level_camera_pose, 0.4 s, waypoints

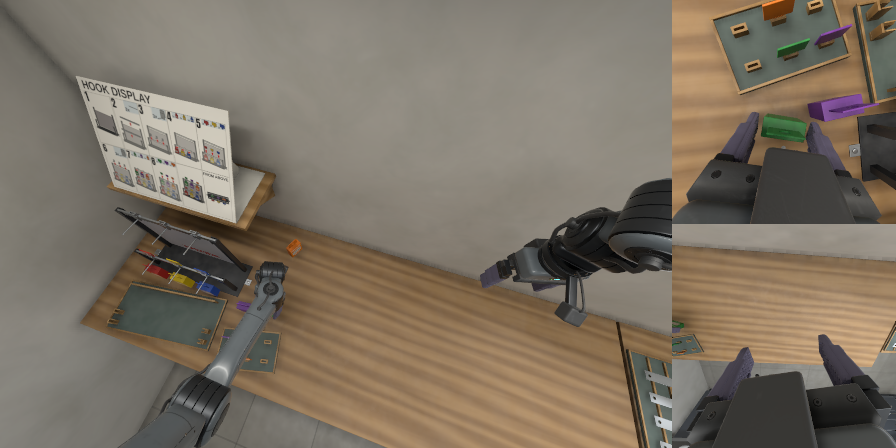R 363 520 142, 0 100 0, 100 0 -7, 94. L -242 944 164, -23 91 -33, -82 -1 57, 69. Head 4 62. Camera 1005, 0 88 47, 100 0 0
R591630286500600500600500493094 L439736291477591467418499557069 E500500

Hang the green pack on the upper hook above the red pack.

L439736291476591466418500557065 E496500
